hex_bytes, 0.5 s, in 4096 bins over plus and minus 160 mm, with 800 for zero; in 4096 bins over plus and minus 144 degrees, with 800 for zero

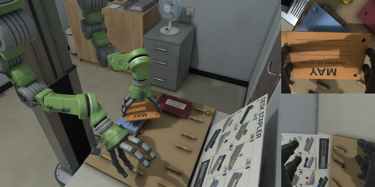R -25 601 356, 64 57 -52, -56 81 20, 114, tips 18 -65 147, 18 65 147, -18 65 147, -18 -65 146. L -14 647 653, 0 100 0, 99 0 15, 126, tips 18 79 143, 18 -80 143, -18 -80 143, -18 79 143. Base. Camera 1619, -2 64 76, 100 3 0

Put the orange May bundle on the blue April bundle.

80080080080080080018C8008008008008008008008008008008008008D56C57B48008045C90008008008008008008008008008008007EF808800800800
